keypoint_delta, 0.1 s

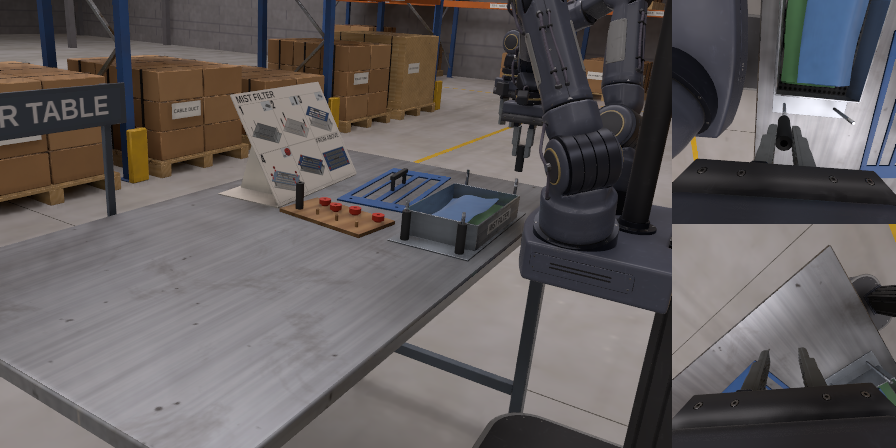R 513 299 1829, 0 100 0, 39 0 -92, 38. L 479 326 1548, 0 100 0, -85 0 53, 19. Base. Camera 491, 2 33 94, 100 -5 0

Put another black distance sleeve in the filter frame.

R500500500 L499511501509499494492499505 B500500500
